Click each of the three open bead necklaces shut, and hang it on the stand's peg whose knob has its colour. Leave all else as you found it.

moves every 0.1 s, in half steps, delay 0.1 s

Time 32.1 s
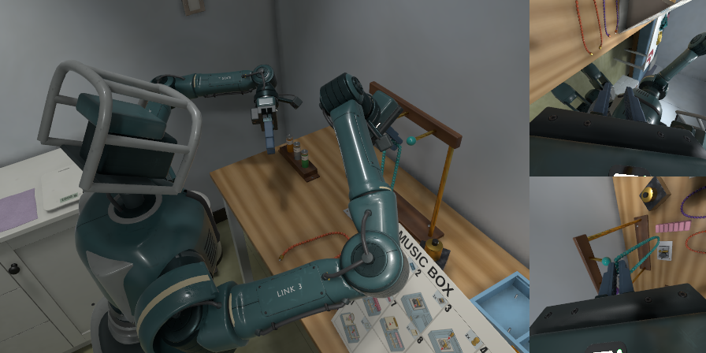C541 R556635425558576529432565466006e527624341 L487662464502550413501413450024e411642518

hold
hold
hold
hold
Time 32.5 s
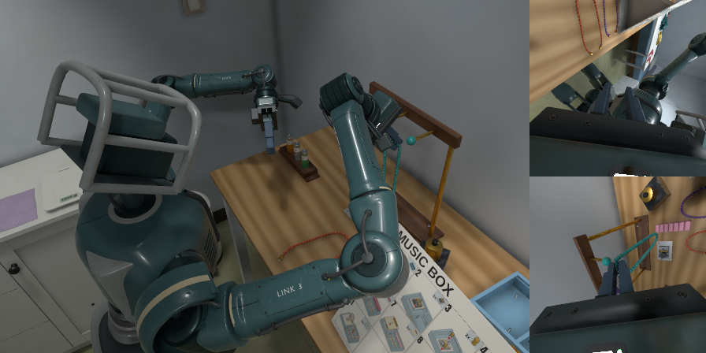C541 R556635425558576529432565466006e527624341 L487662464502550413501413450024e411642518

hold
hold
hold
hold
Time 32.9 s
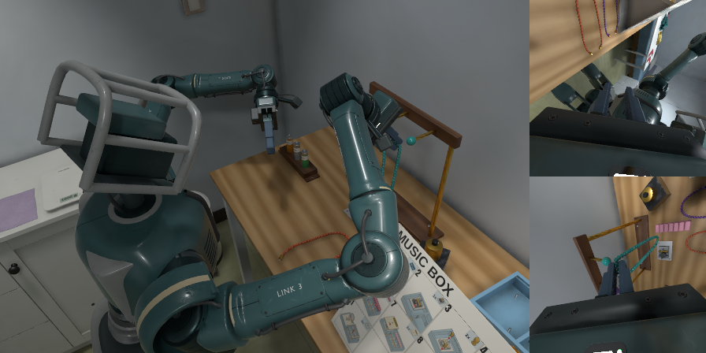C541 R556635425558576529432565466006e527624341 L487662464502550413501413450024e411642518

hold
hold
hold
hold
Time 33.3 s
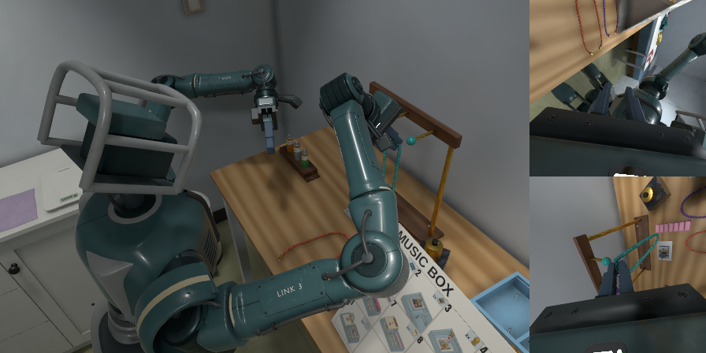C541 R556635425558576529432565466006e527624341 L487662464502550413501413450024e411642518

hold
hold
hold
hold
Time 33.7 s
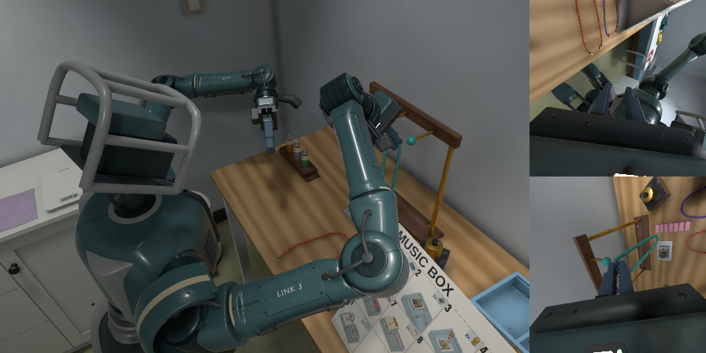C541 R556635425558576529432565466006e527624341 L487662464502550413501413450024e411642518

hold
hold
hold
hold
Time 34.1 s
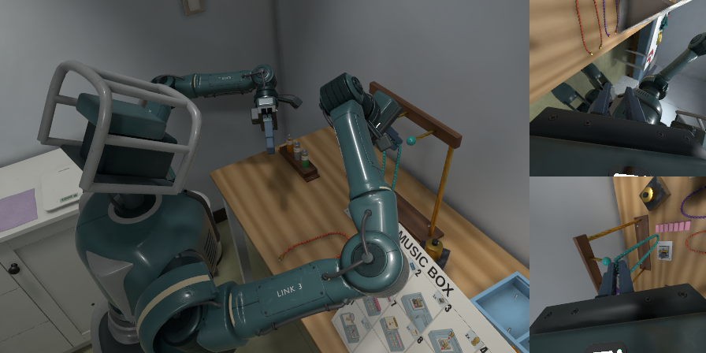C541 R556635425558576529432565466006e527624341 L487662464502550413501413450024e411642518

hold
hold
hold
hold
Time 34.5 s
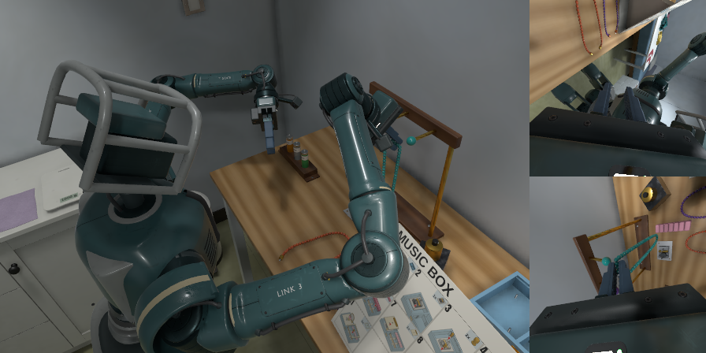C541 R556635425558576529432565466006e527624341 L487662464502550413501413450024e411642518

hold
hold
hold
hold
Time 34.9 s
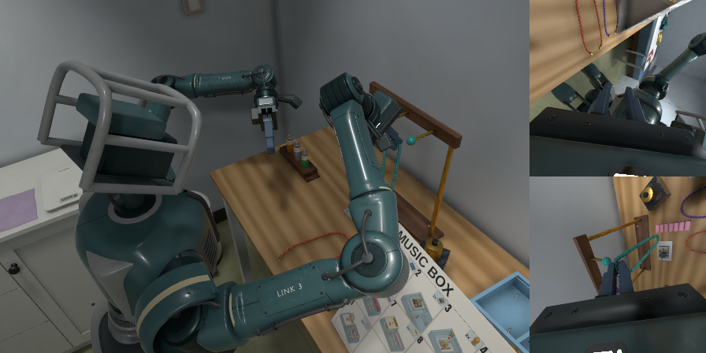C541 R556635425558576529432565466006e527624341 L487662464502550413501413450024e411642518

hold
hold
hold
hold
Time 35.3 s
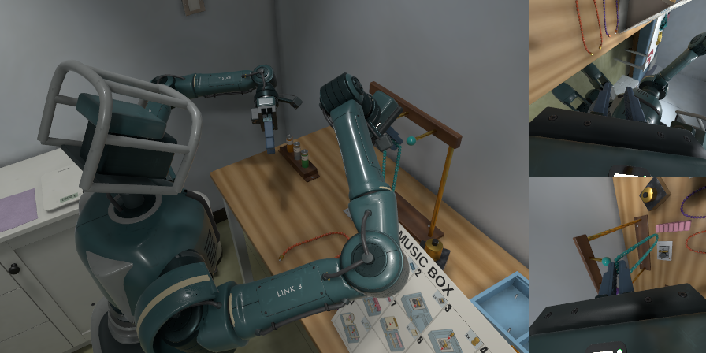C541 R556635425558576529432565466006e527624341 L487662464502550413501413450024e411642518

hold
hold
hold
hold
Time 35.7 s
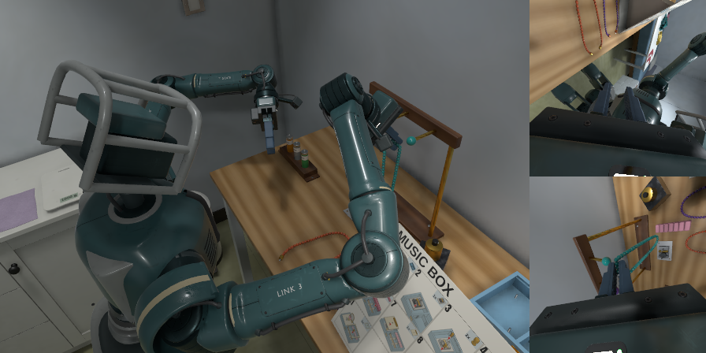C541 R556635425558576529432565466006e527624341 L487662464502550413501413450024e411642518

hold
hold
hold
hold
hold
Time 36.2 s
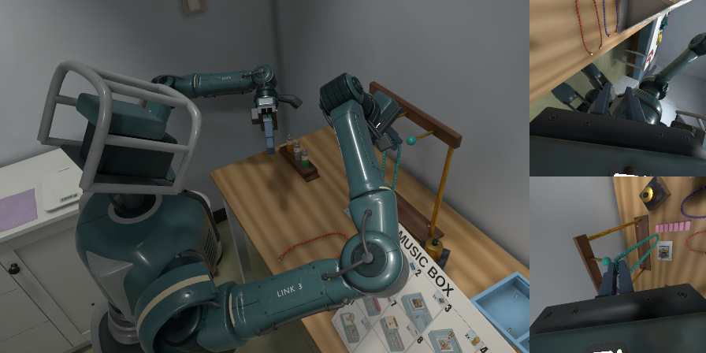C541 R556635425558576529432565466006e527624341 L487662464502550413501413450024e411642518

hold
hold
R509496502 L500506494504510501497
R520492505 L498516487510522501500
R534488510 L495528479518538498500
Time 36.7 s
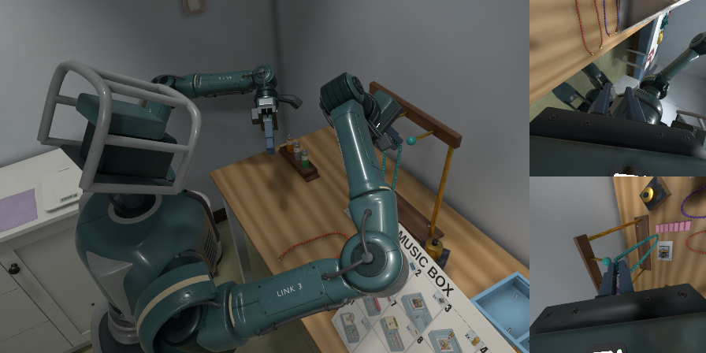C541 R557635425558576529432565466006e526624341 L487663463497552415498415448021e415641517

R545486516 L493538472525550496500
R549490520 L494544468529558492500
R551496522 L494548468529564489500
R546502518 L496546469528564485500e576484467
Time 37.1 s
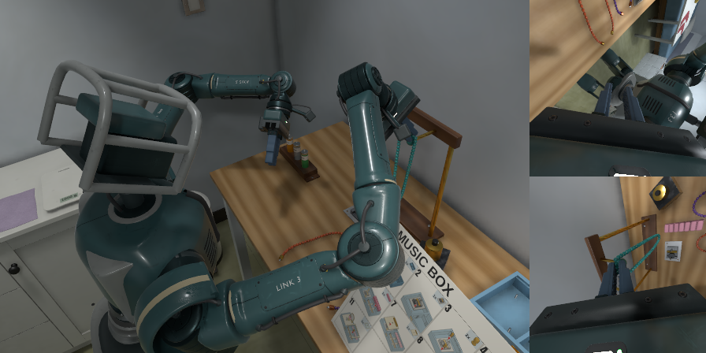C541 R567632429558577528431564466006e526623347 L485671456470568433472427438021e432639512

R540506512 L500546470525562482500e568482464
R533512506 L501546469523564478500
R525518499 L504546469522564476500
R517516496 L506544470519564474500
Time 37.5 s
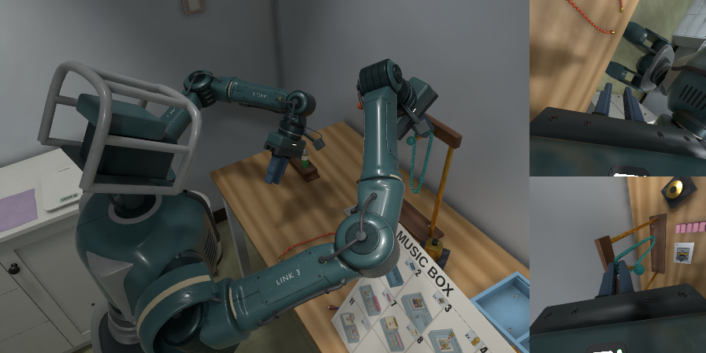C541 R575635431558576529432564466006e526625350 L486681450456583466434444449021e446636505

R510510495 L506544467513564471500
R504504498 L508544464508564470500
L511544464507564469500e531498474
L512542463503564467500e524498479
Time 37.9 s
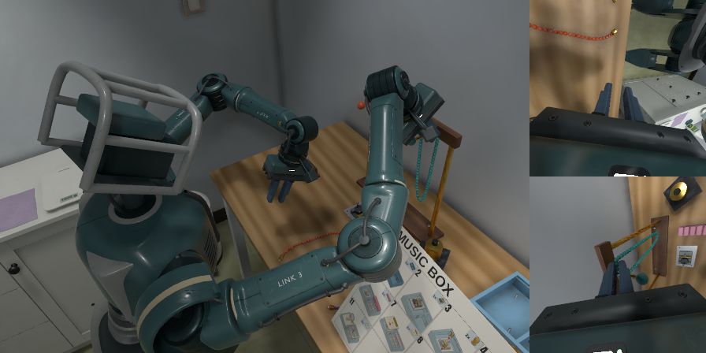C541 R577637430558576529432565466006e527626349 L487691442466594494408466484021e454636498

L512542463499560469500
L511546461496556472500
L511548461493550475500
L510552463492544479500
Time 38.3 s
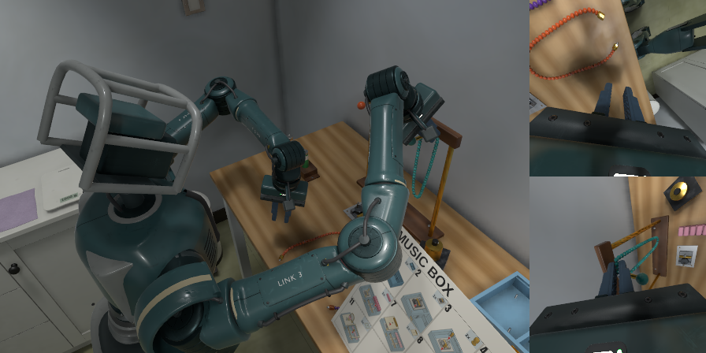C541 R577637430558576529432565466006e527626349 L490701434488599504404487527021e458639496

L507550469492534485500
L504540474494524489500
L502526483497514494500
L501514493498506496500
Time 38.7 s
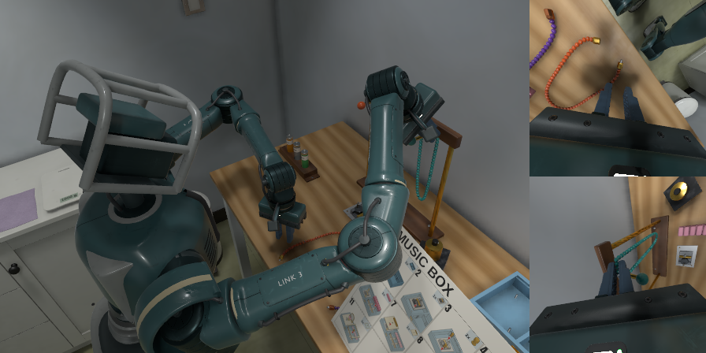C541 R577637430558576529432565466006e527626349 L491711428499600501413499549021e460645494

L501504499
hold
hold
hold
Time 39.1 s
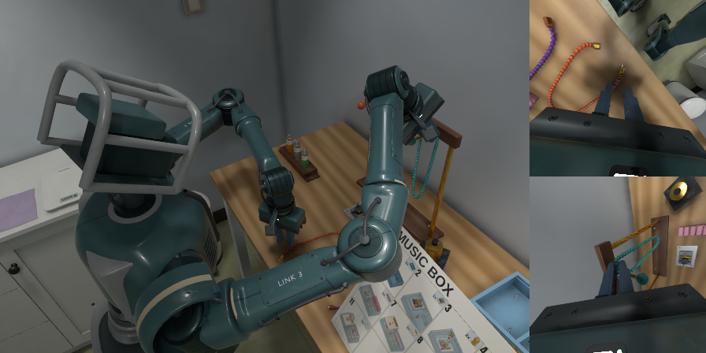C541 R577637430558576529432565466006e527626349 L492712427501600500413500550021e460645494

hold
hold
L500498503
hold
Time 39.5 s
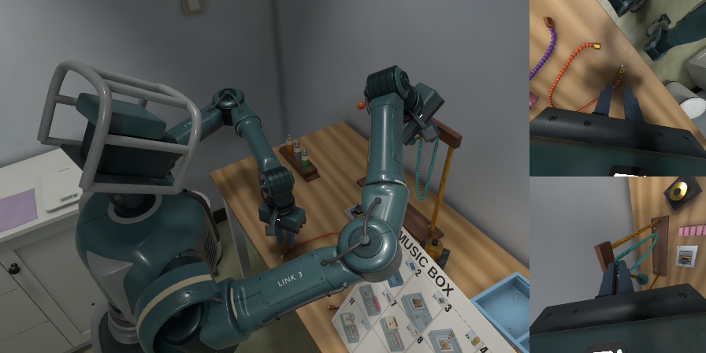C541 R577637430558576529432565466006e527626349 L492712427501600500413500550021e460645495

hold
hold
hold
hold
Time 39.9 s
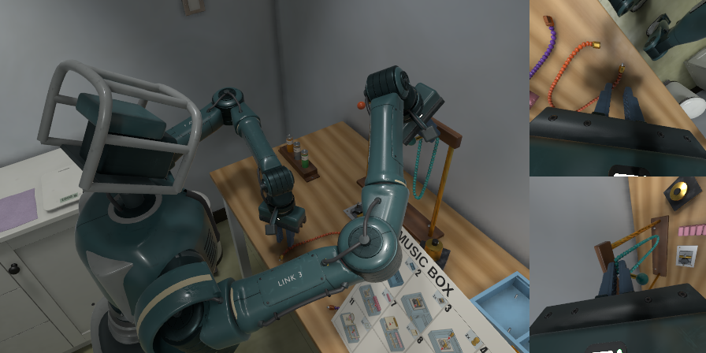C541 R577637430558576529432565466006e527626349 L492712428501600500413500550021e460645495

hold
hold
hold
hold
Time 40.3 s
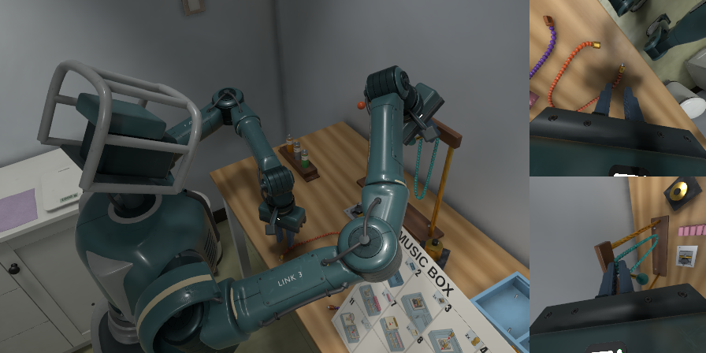C541 R577637430558576529432565466006e527626349 L492712428501600500413500550021e460645495

hold
L497512497499498501506
L494526495499494501500
L493538493500494500500
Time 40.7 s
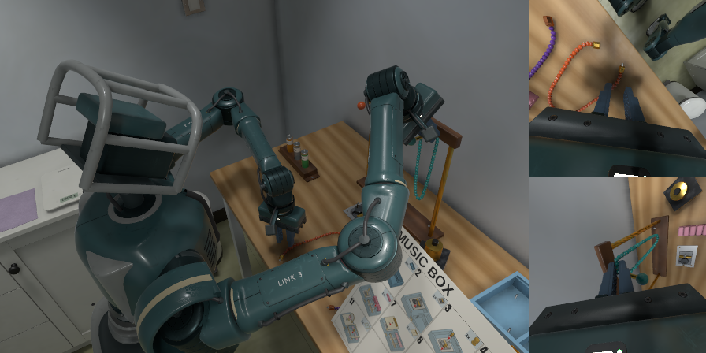C541 R577637430558576529432565466006e527626349 L491714427500600500413500549027e460647494

L493542493501496501500
L496532496
L499518499500498500500
L501508501
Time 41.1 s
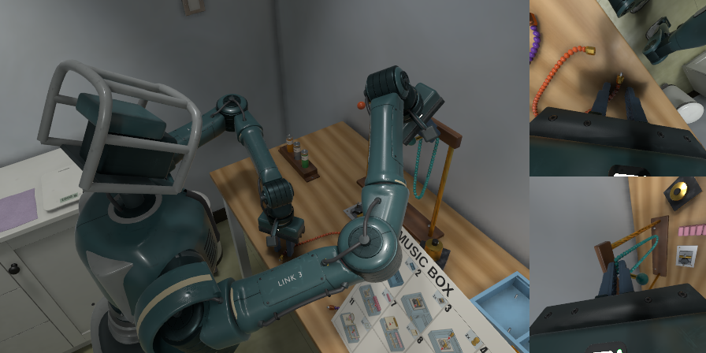C541 R577637430558576529432565466006e527626349 L490721426499600500411499546027e462650493

L500502500500500500482
hold
hold
hold
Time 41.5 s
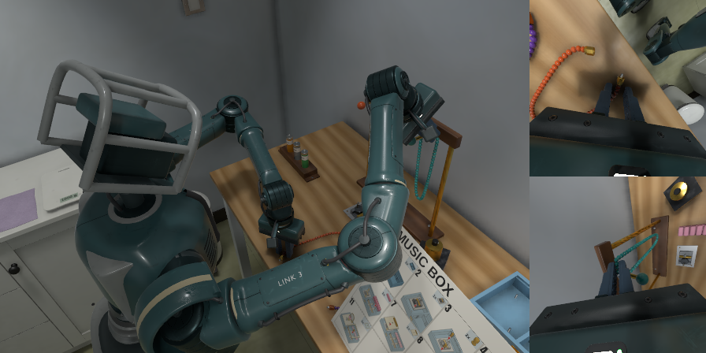C541 R577637430558576529432565466006e527626349 L490722426499600500411499546012e462650493

hold
L500500497
hold
L497500494
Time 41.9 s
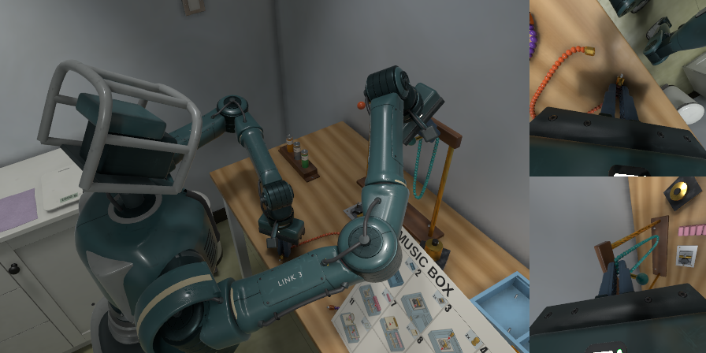C541 R577637430558576529432565466006e527626349 L490722426500600500411499546009e462650493

R500500500500500500516 L495500493e504496496
L497500492e504496496
R499498499 L497500494e503496497
R493492496 L497500494
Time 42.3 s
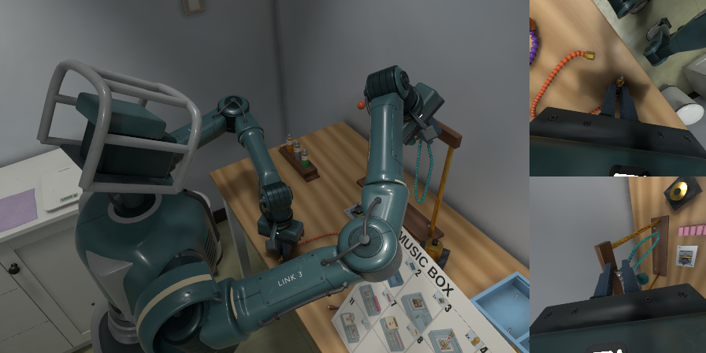C541 R577637430558576529432565466022e526626349 L490722424500600500411499546009e463650492

R485480492 L497500494500500500495
R474470487 L498500496500500500491
R460462482500498503500 L499500499
R442474474497494506500 L499500499
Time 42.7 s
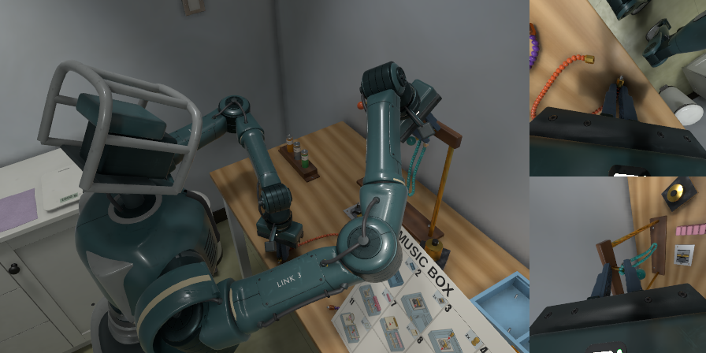C541 R573632428558576529432564466022e526623347 L489722423500600500411499546006e463650492

R425498470496490507500 L499498499
R411526465493486510500 L499488499500494503500
R398548461491484513500 L499476504502486504500
R395560461489480515500 L499460513503476508500
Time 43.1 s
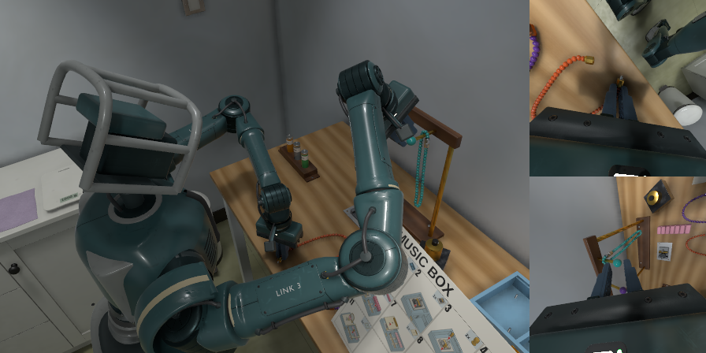C541 R555633421551581531431559458022e527624337 L489720423498600500410498543006e463648492

R399570465490478517500 L498450517505466515500
R411586473488474519500 L497452524507454520500
R424600480484470521500e510540474 L496460531505444524500
R433610485480466519500 L495470536501438525500
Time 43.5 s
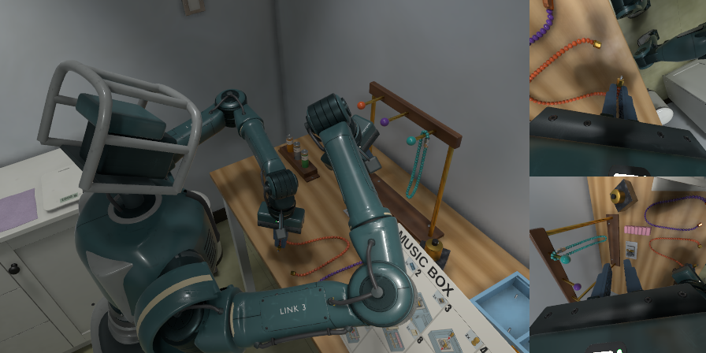C541 R535649414535588531434547442022e529632329 L488710428486599502402486515006e461644493

R437616486477464520500 L493476537500436527500
R439618487477464520500 L495480536496434529500
R441616487478466518500 L496478534491434527500e466504531
R441614487478466515500 L496478534488434525500e455500538
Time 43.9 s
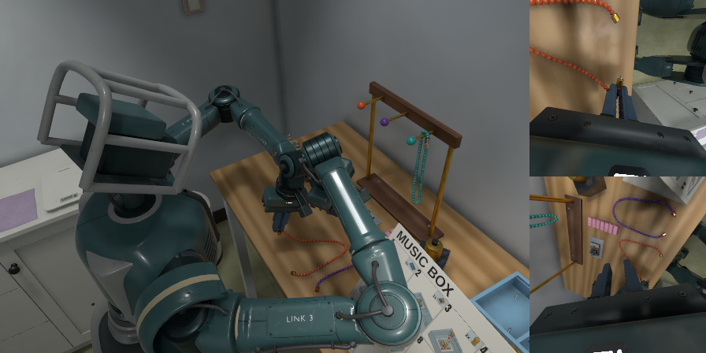C541 R522674411515596522447527420022e531643329 L487704435468594488411466469006e455645500

R443614486475466513500 L500476533487434523500
R446606486476468511500 L501476531483434522500
R450596487479474508500 L503476530480434519500
R456580489485480505500e502532521 L504476531478434518500
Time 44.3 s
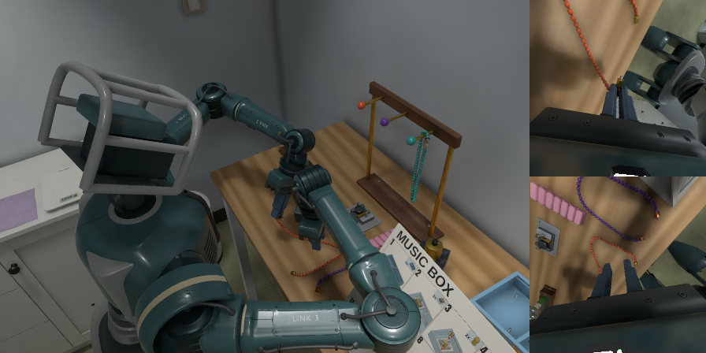C541 R509698408503600507467508406022e532653335 L487699442466585460444447437006e442647509

R464564492490486505500e499526518 L507476531477436514500
R476546494494492503500e499516513 L507476531475436510500
R483530495496494502500e499512510 L509476532472434507500
R491512498 L512474535472434504500
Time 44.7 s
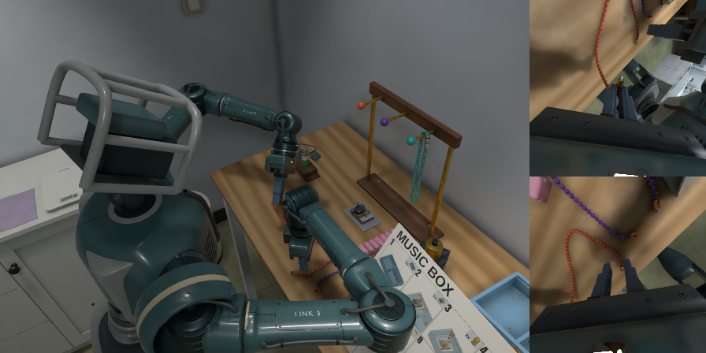C541 R503711407500600500476500403022e532657338 L488694449485572432484431430006e424650516

L514474535473436500500
L514474535474438498500
L513476533477442495500
L511482526481456494500
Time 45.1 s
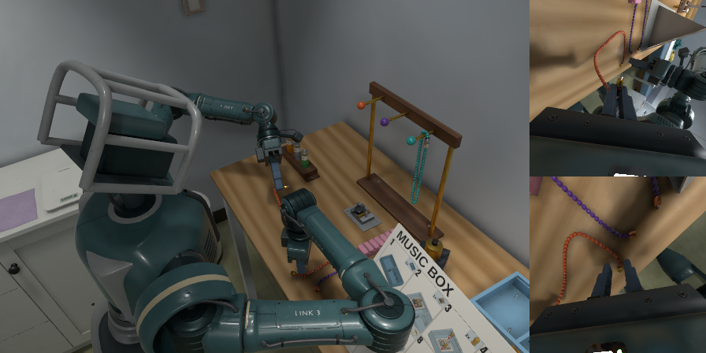C541 R502712407500600500477500403022e532658338 L491688457522557420515418445006e404653519

L508488518488470495500
L505494510494486497500
L500498503499496499500
hold
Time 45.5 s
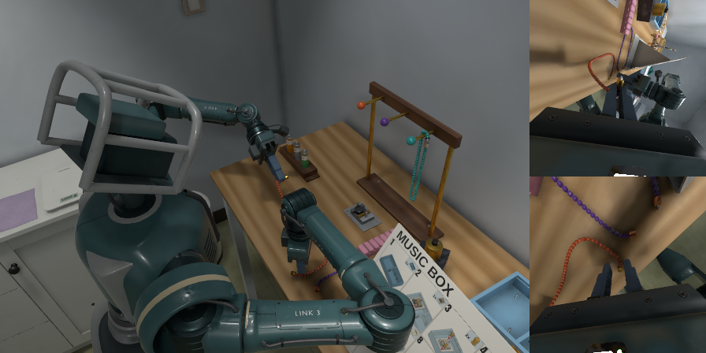C541 R502712407500600500477500403022e532658338 L492686461538549422522413456006e398653519

hold
hold
hold
hold
